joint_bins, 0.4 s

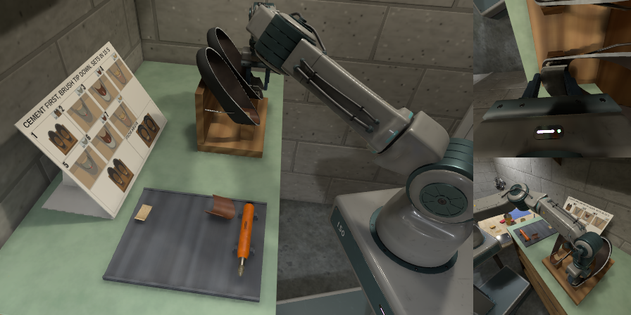R joints 48 69 -63 64 59 77 5, 229 -632 120, -1 1 -100, 95 -31 -1, 47. Torso joints 555. Camera 501 311 665, -17 -73 -66, -98 19 4

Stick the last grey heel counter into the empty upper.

129 134 133 128 130 121 129 98 128
